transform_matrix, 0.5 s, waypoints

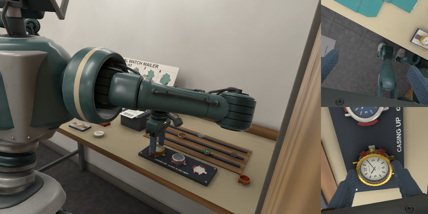R 303 -287 38, 0 0 -100, -99 16 0, 55. L 341 293 224, 0 0 -100, 0 -100 0, 110. Base. Camera -388 -502 486, 89 27 -37, 32 -95 7
right matrix: -0.158 -0.987 0.000 0.303 -0.987 0.158 0.003 -0.287 -0.003 0.001 -1.000 0.038; gripper: 0.055
left matrix: 1.000 0.000 0.000 0.341 0.000 -1.000 0.000 0.293 0.000 0.000 -1.000 0.224; gripper: 0.110
base: 0.000 0.000 0.000

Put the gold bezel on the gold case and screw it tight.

right matrix: -0.158 -0.987 -0.002 0.303 -0.987 0.158 0.003 -0.287 -0.003 0.002 -1.000 0.038; gripper: 0.070
left matrix: 1.000 0.000 0.000 0.342 0.000 -1.000 0.000 0.293 0.000 0.000 -1.000 0.224
